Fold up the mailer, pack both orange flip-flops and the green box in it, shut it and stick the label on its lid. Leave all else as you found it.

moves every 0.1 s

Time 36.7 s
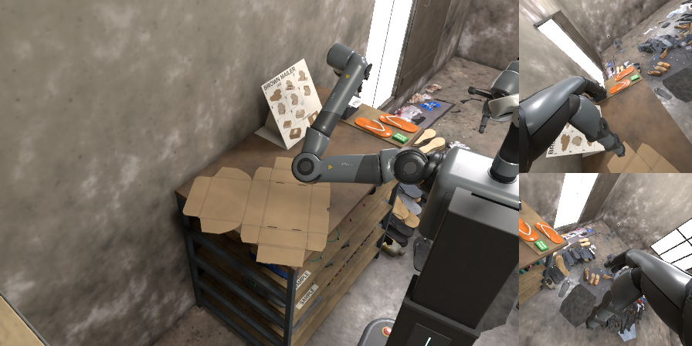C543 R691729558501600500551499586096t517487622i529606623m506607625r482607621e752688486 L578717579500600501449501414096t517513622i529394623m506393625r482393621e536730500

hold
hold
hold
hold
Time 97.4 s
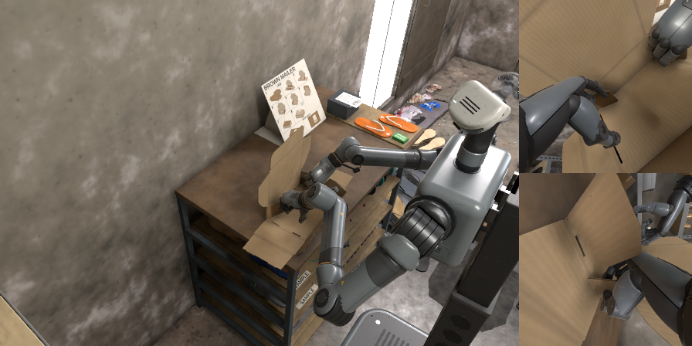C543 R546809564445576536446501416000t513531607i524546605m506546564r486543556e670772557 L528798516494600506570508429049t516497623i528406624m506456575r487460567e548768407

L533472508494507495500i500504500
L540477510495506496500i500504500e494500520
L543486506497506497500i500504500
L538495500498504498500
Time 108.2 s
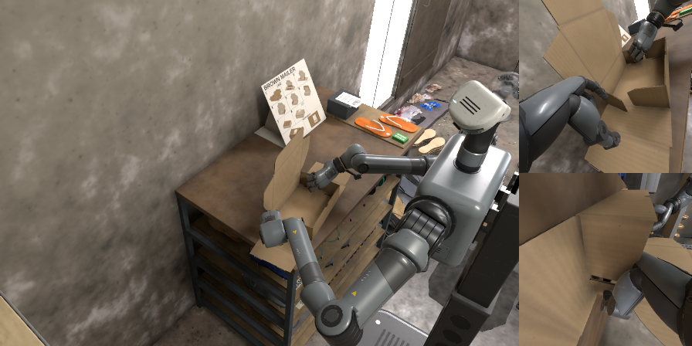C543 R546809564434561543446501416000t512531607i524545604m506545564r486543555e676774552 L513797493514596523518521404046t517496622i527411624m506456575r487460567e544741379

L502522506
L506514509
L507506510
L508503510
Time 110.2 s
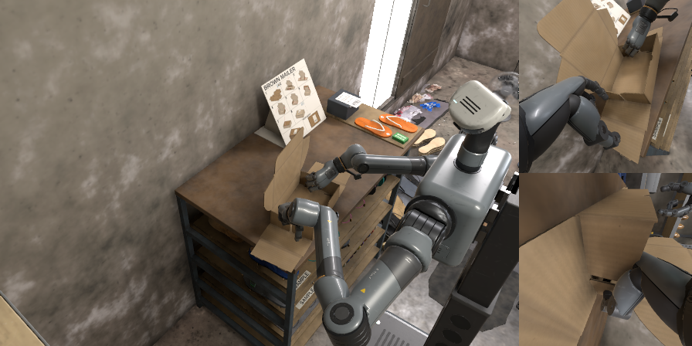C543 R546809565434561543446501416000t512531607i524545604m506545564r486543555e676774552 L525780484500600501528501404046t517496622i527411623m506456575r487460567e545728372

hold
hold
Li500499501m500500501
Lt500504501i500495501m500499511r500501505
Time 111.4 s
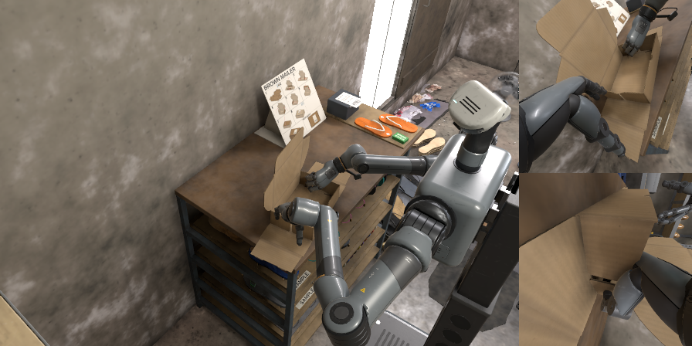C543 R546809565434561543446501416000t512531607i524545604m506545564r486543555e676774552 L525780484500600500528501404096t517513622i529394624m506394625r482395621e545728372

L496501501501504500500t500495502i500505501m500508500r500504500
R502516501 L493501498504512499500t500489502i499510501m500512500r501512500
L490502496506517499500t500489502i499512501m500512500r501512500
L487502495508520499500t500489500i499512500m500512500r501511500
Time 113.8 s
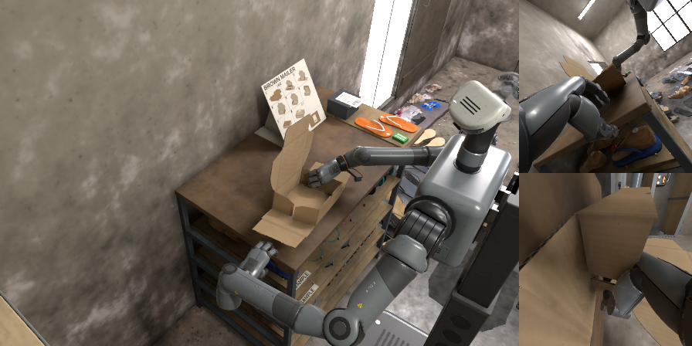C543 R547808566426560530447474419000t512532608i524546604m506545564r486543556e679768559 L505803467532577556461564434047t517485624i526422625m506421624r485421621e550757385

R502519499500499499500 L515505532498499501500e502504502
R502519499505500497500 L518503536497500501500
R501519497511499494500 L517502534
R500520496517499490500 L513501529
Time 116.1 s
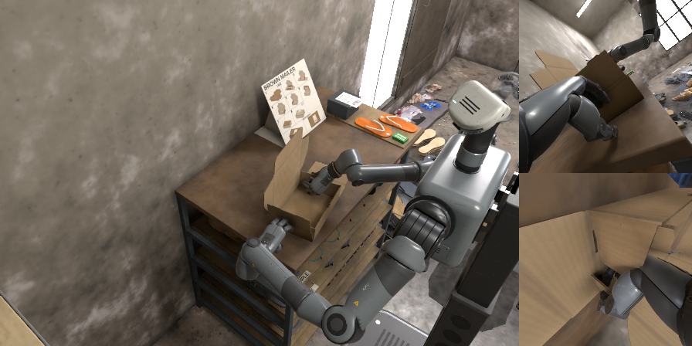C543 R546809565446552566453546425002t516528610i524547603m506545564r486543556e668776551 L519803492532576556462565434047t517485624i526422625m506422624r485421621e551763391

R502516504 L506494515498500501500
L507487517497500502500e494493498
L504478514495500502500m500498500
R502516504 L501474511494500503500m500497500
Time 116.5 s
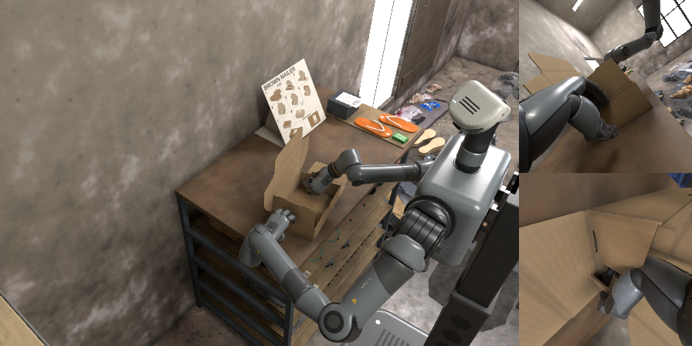C543 R546809565446552566453546425002t516528610i524547603m506545564r486543556e668776551 L521796497529580552460560430046t517485624i526422625m506423624r485421621e548760390

L500475510495500503500
L503481513497500501500
L506491519m500496501
R502516504503498504500 L507501521499500500500
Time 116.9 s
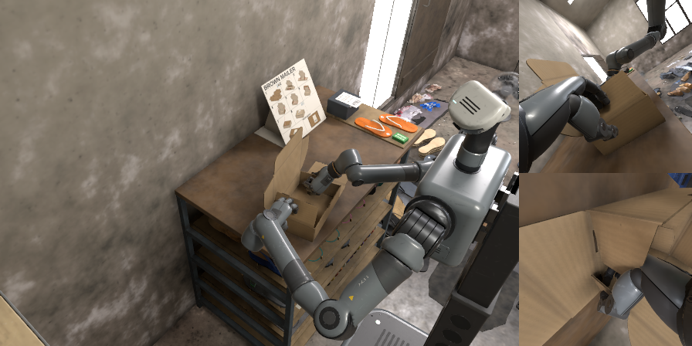C543 R546809565446552566453546425002t516528610i524547603m506545564r486543556e668776551 L524789502528583549459556428045t517485624i526424624m506422624r485421621e545756390

R502515504500499505500 L507508522498500501500
R502515504497500506500 L508513520497498504500
R501514503494499507500 L507515517496496509500i500497501e497496500
R501513502491499507500 L505516513495495514500i500498500
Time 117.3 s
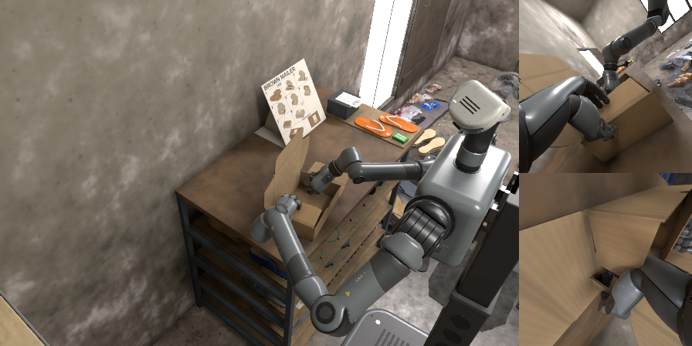C543 R546810565444555562450538422001t515528609i524546603m506545564r486543556e669776551 L526793509521586546457550425047t517485624i526422625m506420625r485421621e544756393

R501513502490499507500 L504515509494494517500
R501512502489499507500 L502513506493494518500m500502500
R501512501489499507500 L501512505493495519500m500502499
R501512502490499507500 L501512505492496519500t500498499m500501499r500502500
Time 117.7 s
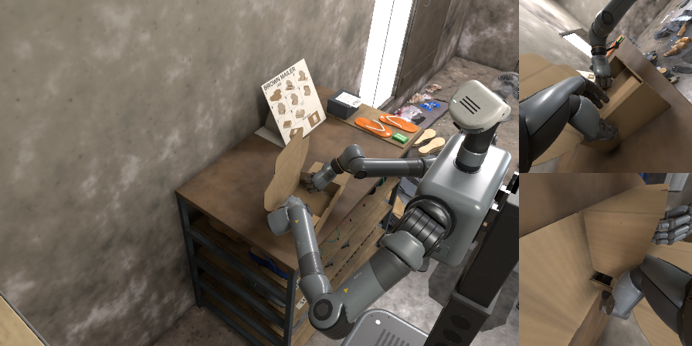C543 R546809565439560552446517418000t514530608i524545603m506545564r486543556e673774552 L527798511490592537452528417050t517486624i527419625m506421625r485421621e542752390

R501512501490499507500 L501512505492496520500t500494499i500503500m500501499r500504500
R501512501492499505500 L500511503494497516500t501492499i500504500m500501500
R501512502496499503500
Lt501493500m500501500
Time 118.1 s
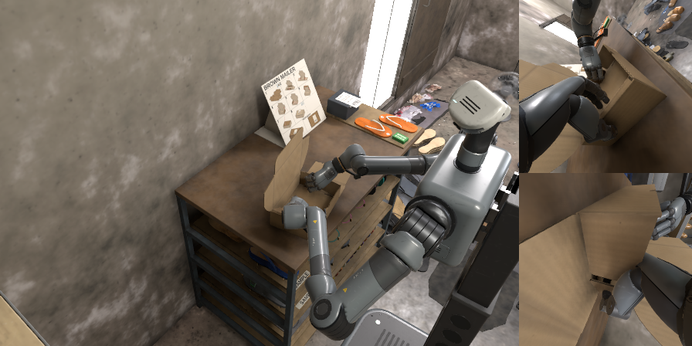C543 R546809565436561546445506417000t514531608i524545603m506545564r486543556e675773554 L527800511472591531451514414046t516484623i526421625m506422624r485425621e543754391

L498504502t501492500i500504500m500502500r500501500
hold
R501513501 L497506501500500503500t501490499i500506500r500501500
R501514500 L494510500501499508500t502488498i499507499m500502499r500501500
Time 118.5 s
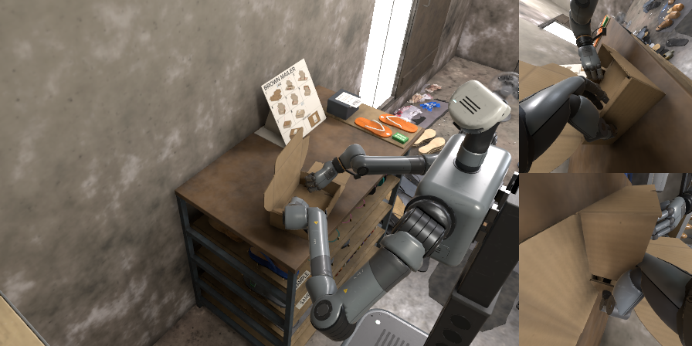C543 R546809565436561546445506416000t514531608i524545603m506545564r486543556e675773554 L527800511471590531451514414044t516483623i526421625m506423624r485426621e543754390

L493514500501498511500t502487498i499508499m500503499r500502500
R501513500 L493515500501499512500t501488498i499508499m500504499r500503500
L494514501501499511500t501489498i499507499
R501512501 L494512501501499510500t501489498i500507499m500503500r500503500
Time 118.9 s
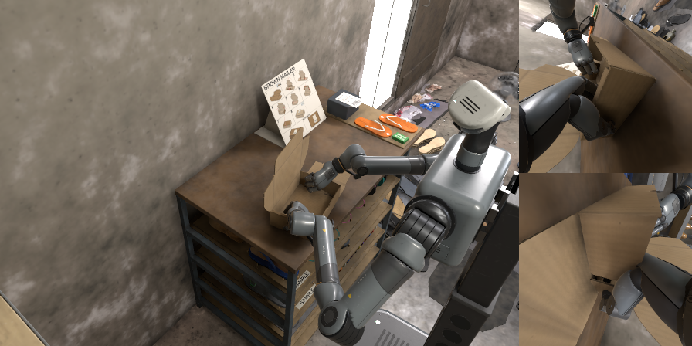C543 R545809565436561546446506416000t514531608i524545603m506545564r486544556e675773554 L525805510454582533450507413030t517475622i526429624m506427623r485429621e549759389

L494509500501499508500t501488498i500507499m500504500r500503500
R500511501 L494507500501499507500t501488498
L494505500500500505500t501488498i500507499m500504500r500502500
R499510502 L495504500500500503500t500488497i500507499m500504500r500503500
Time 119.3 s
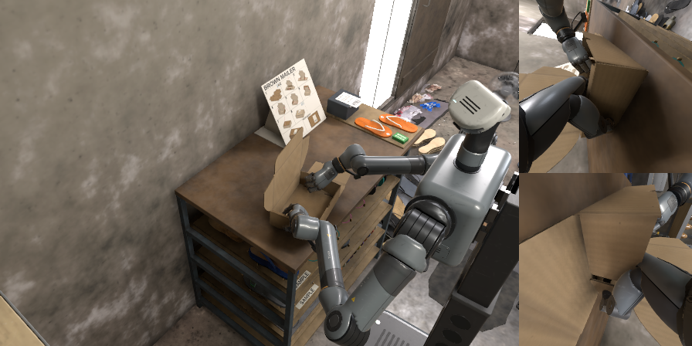C543 R545809565436561546446506416000t514531608i524545603m506545564r486544556e675773554 L523806510447577534450504413019t517469622i525433623m506432623r486432621e552762388

L495503500t500487497i499508499m500504500r500503500
R499509502 L495502500500500501500t501487496i500508498m500504499r500503500
Lt501487496i499508498m500504499r500503500
R499508502 L496501501t501487496i499508498m500504499r500503500
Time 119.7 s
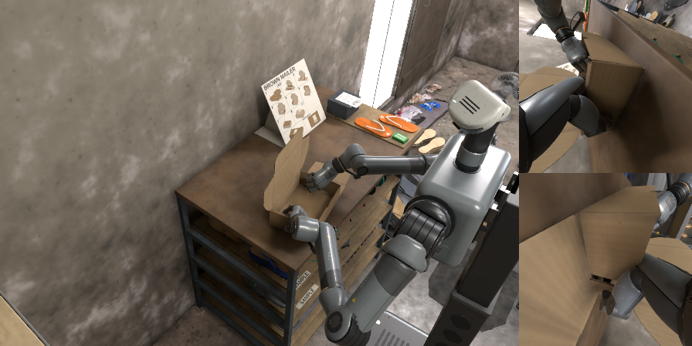C543 R545809565436561546445506416000t514531608i524545603m506545564r486544556e675773554 L522806509445576534450503413010t517464621i525438623m506436623r486435621e553762387

R498508502 L497500500501499499500t501487496i500508498m500503500r500503500
R498507502 Lt501486496i500507498m500503500r500503500
R498506501 L498501501501500499500t502486495i499508497m500504499r500503500
L497501500t502484495i499510497m500505499r500503500
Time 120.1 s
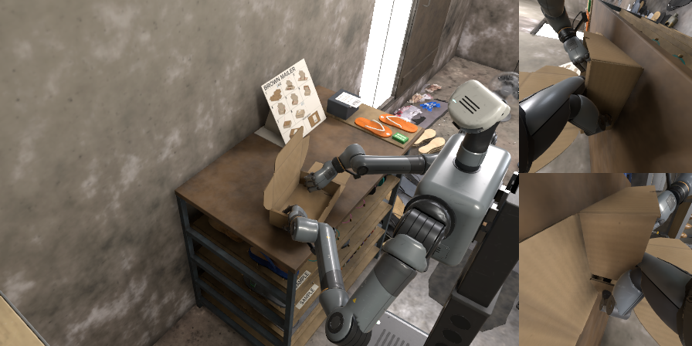C543 R545809565436562546445506416000t514531608i524545603m506545564r486543556e675772554 L522806509446576536450506413005t516461621i525440623m506439623r486438621e553761386

R498506501 Lt502483493i499511496m500505498r500505498
Lt502482493i499512496m500506498r500506498
R498506501 Lt503481492i499513495m500507497
hold
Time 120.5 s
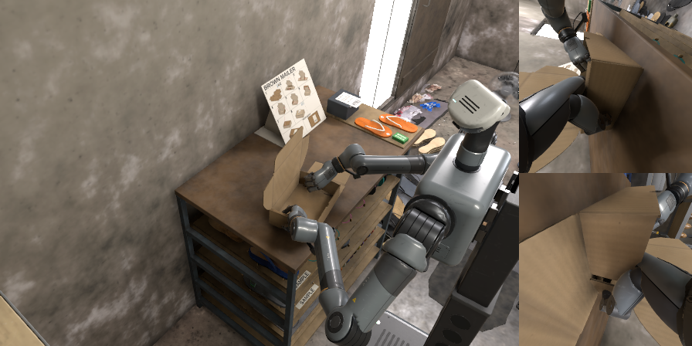C543 R545809565436562546445506416000t514531608i524545603m506545564r486543556e675772554 L522806509446576536450505413004t516461621i525441623m506439623r486439621e553761386

hold
Lm500507497
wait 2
L498502500
L497502500
hold
R499506501
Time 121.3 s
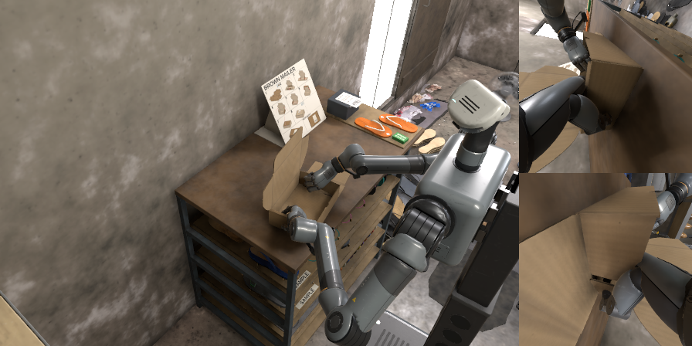C543 R545809565436562546446506416000t514531608i524545603m506545564r486543556e674772554 L521806509446577535450505413004t516460621i525441623m506440623r486439621e553761386

hold
hold
L500503501499500505500t501491497i500506498m500504499r500503499
L502504503499499508500t500501500i500501500m500501500r500501500
L502502504498499503500i500499500m500499500r500499500
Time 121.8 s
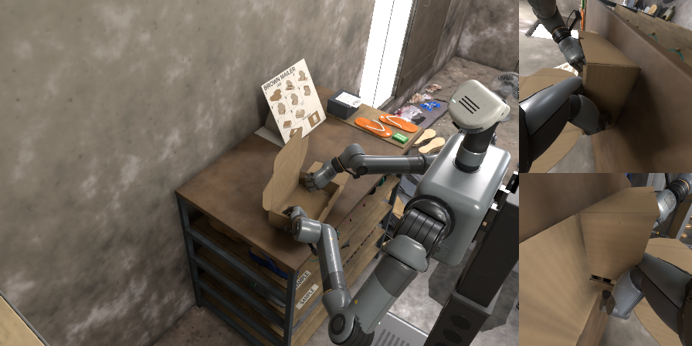C543 R545809565436561546446506416000t514531608i524545604m506545564r486543556e674772554 L522806509441573534451501413006t516463622i525441623m506440623r486440621e555763387

L501501504496500496500t500501500i500498500m500498500r500497500
Li500497500m500497500r500496500
Lt501500499i500497500m500496500r500496500
L499501501t501501499i500497500m500496500r500496500
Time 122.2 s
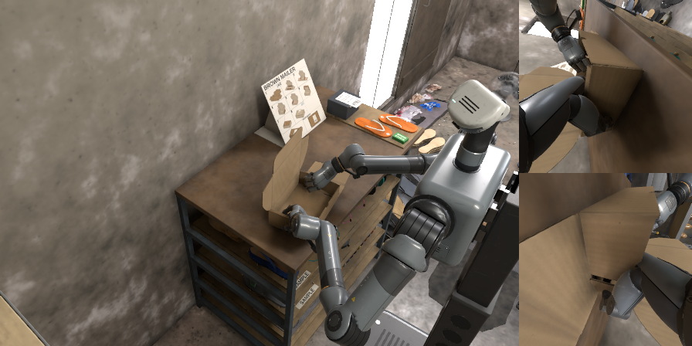C543 R545809565436561546446506416000t514531608i524545603m506545564r486544556e674772554 L522806509444576532451500413013t515466622i525437623m506437623r486436621e553762388

Li500497500
Lm500499500
Lm500501500
Lt500498499i500501499
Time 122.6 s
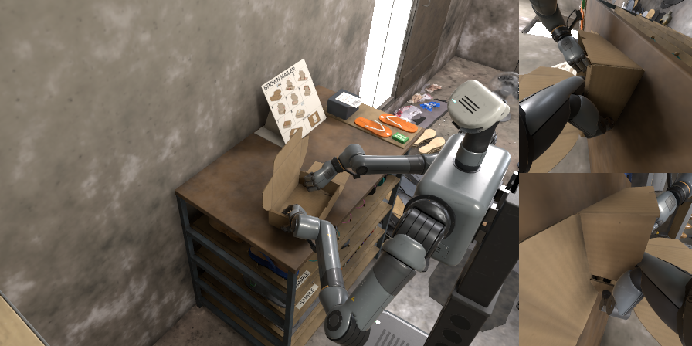C543 R545809565436561546446506416000t514531608i524545603m506545564r486543556e674772554 L522806510444576532451500413017t516468621i525433624m506434623r486433621e553762388

Li500502499
L500501500
L500500499i500503500
Lt501498500
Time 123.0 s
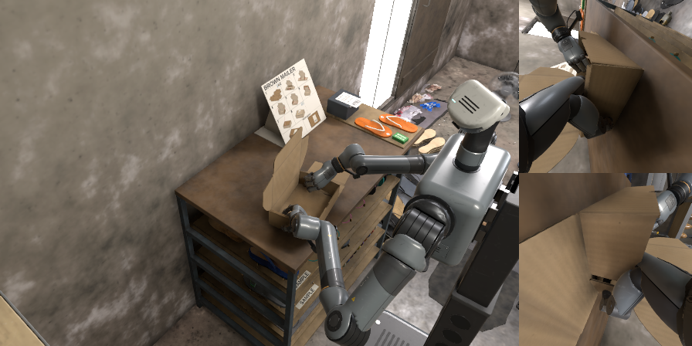C543 R545809565436561546446506416000t514531608i524545603m506545564r486543556e674772554 L522806509444576532451500413016t516467621i525433623m506435623r486433621e553762388

Li500503500
Lt501498500i500503500
hold
Lt501506502i500497501m500502501r500505500
L499500500
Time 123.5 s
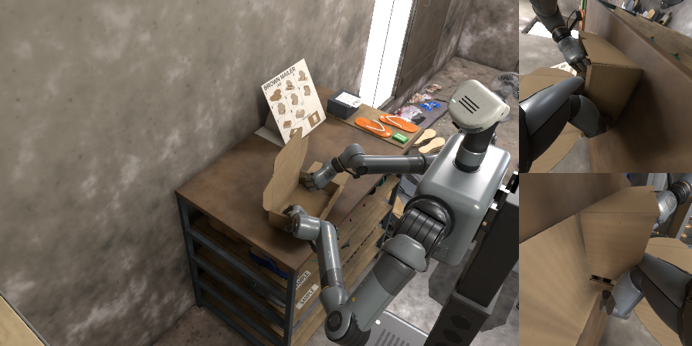C543 R545809565436561546446506416000t514531608i524545603m506545564r486543556e674772554 L522806509444576532451500413016t516467622i525434624m506435623r486434621e553762388

Lt500506502m500503501r500505500
L498501499501500499500t501493499i500506499m500501500r500502500
L498500499502500498500t502480494i499512497m500504498
L498500499t503472489i499517495m500507496r500503499
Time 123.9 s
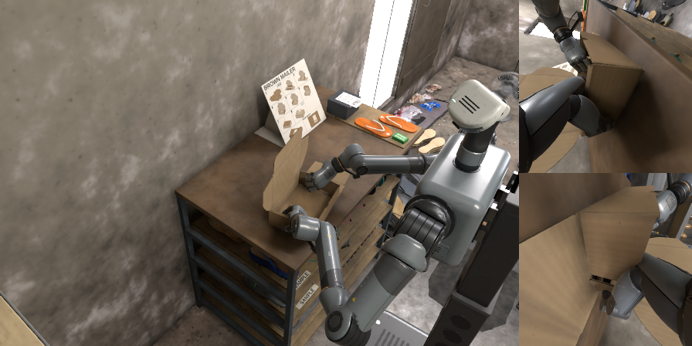C543 R545809565436561546446506416000t514531608i524545603m506545564r486543556e674772554 L522806509445577533450502413013t518465622i525435624m506436624r486438621e553762387

L498500499502500499500t502479491
L500500500503500499500t502482493i499510497m500506498r500506498
L500500500502500499500t503483493
R500506501501499501500 L499500500t503482493i499511497m500507499
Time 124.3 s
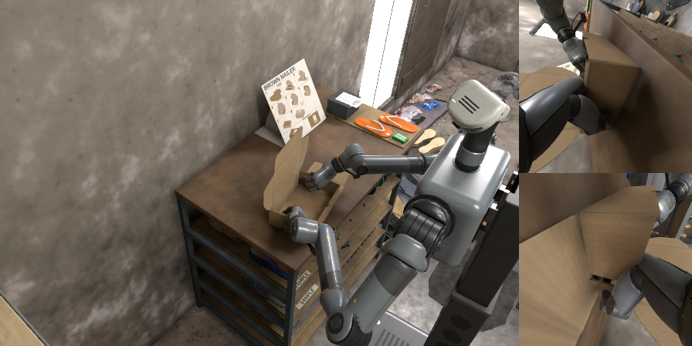C543 R545809565436562546446505416000t514531608i524545603m506545564r486543556e674772554 L522806508446576535451505413004t517460621i525440623m506439623r486439621e553761386

Lt503481492i499511496m500507498
Lt503480492i499512496m500508498r500506498
Lm500508497
hold
Lr500507498
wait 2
L499503501500499504500
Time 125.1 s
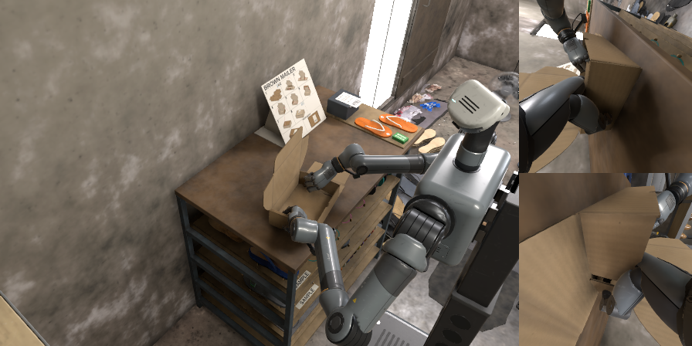C543 R545809565436562545446506416000t514531608i524545604m506545564r486543556e674772555 L522806508446576536450505413004t517460621i525440624m506439624r486439621e553761386

L500505502501499508500
L501506502502499508500
L500508501503500507500
L500511501504500507500t504478490r500507497
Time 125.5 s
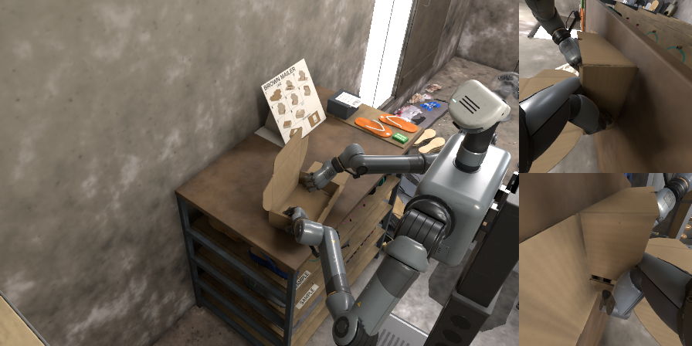C543 R545809565436561546446506416000t514531608i524545604m506545564r486543556e674772555 L522806508439570536451502413004t517461622i525442623m506441624r486440621e558765386

L500513500504500508500t503477490i499512495r500505498
L500516499503501507500
L499517499503501507500r500504499
L499518499
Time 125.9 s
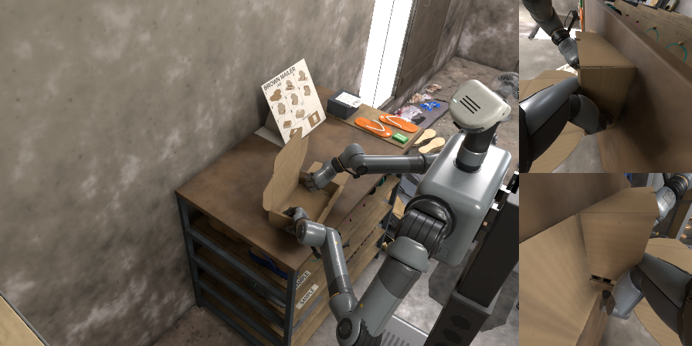C543 R545809565436561546446506416000t514531608i524545604m506545564r486543556e674772555 L522806509436568537452502412004t518463622i524443623m506442624r486441621e560766386

hold
hold
L499520499505501507500t503476489r500504498
L499522499505501508500
